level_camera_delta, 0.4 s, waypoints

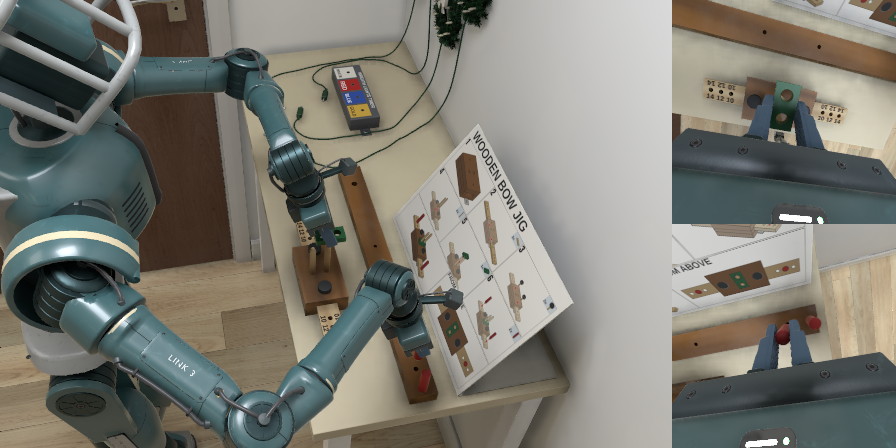R 180 1077 684, 34 94 7, 21 0 -98, 15. L 17 1032 897, 31 95 7, 21 1 -98, 27. Base. Camera 1185, 2 75 67, 100 -3 0

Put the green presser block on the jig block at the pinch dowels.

R500500500500500500485 L482513495500500501473
